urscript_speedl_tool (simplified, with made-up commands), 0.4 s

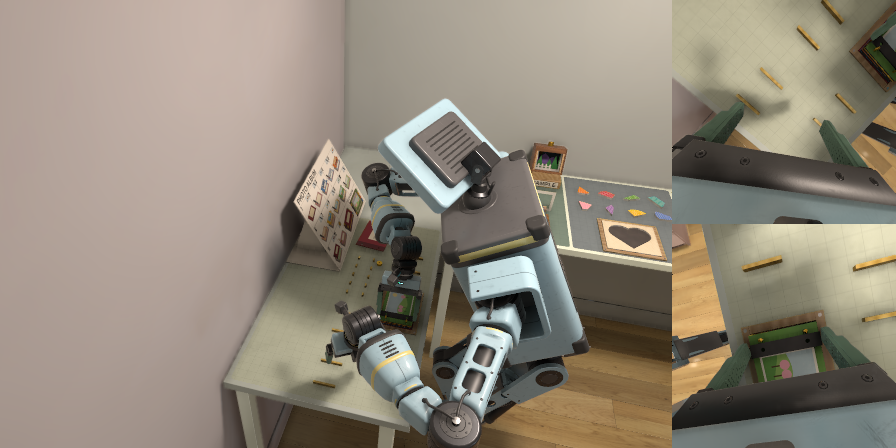R 183 1183 1085, -10 92 -38, -97 0 26, 99. L 37 1109 873, -10 94 34, 97 1 26, 106. Base. Camera 1222, 0 61 79, 100 0 0

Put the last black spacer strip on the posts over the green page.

right: speedl(in_tool([0.005, 0.000, -0.011, 0.00, 0.00, 0.00]), a=5)
right: rq_move(33)
left: speedl(in_tool([0.000, 0.000, 0.000, 0.00, 0.00, 0.00]), a=5)
left: rq_move(8)
set_base([0.000, 0.000, 0.000])
